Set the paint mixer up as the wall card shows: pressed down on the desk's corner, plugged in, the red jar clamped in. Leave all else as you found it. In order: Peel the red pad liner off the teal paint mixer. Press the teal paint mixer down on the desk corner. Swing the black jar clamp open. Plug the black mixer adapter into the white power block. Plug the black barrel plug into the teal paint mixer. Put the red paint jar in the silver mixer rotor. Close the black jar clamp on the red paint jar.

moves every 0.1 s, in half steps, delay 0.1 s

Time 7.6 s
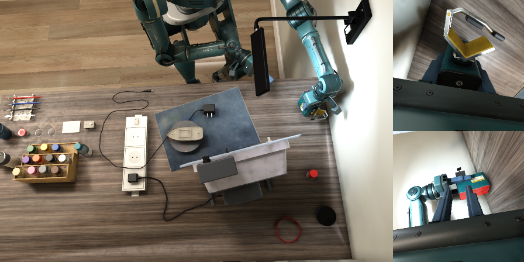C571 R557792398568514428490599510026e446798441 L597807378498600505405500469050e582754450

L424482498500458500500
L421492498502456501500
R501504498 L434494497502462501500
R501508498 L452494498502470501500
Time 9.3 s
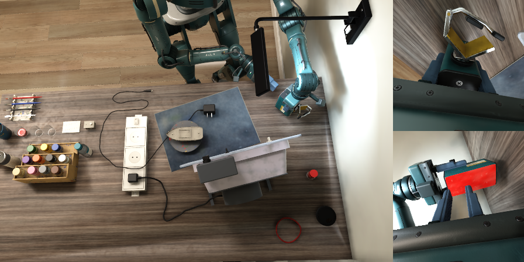C571 R562793392570514430490599510026e449796436 L576803377496600504427500432050e575761450

R518498483
R509500489
R502500497
hold
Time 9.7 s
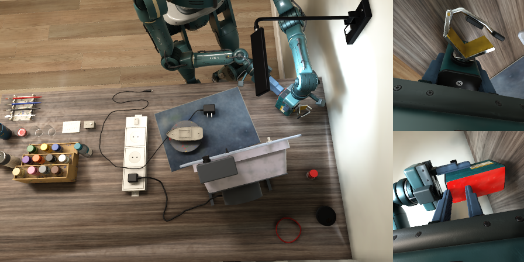C571 R566792387571514431490599510026e453795434 L575803378496600504427500432050e575761450

hold
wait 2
R504500498500498500500
R510500492
R516498486500498500500
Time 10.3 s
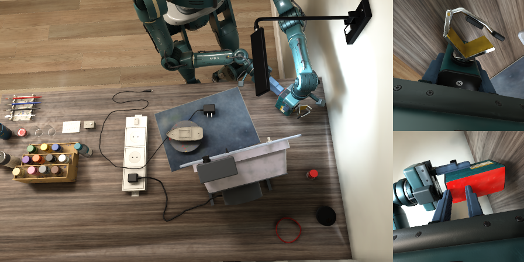C571 R567792387571514431490599510026e453795433 L575803378496600504427500432050e576761450

R517500484 L497498501500500500500
R510500487
R503500492
R501502494
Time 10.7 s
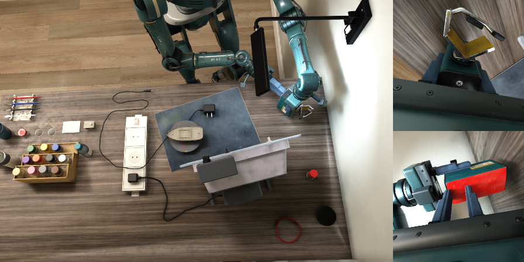C571 R568792386572513432490599509026e454794432 L577803377496600504427500431050e576761450

R504508493
R506512494
R504514493
R503518495
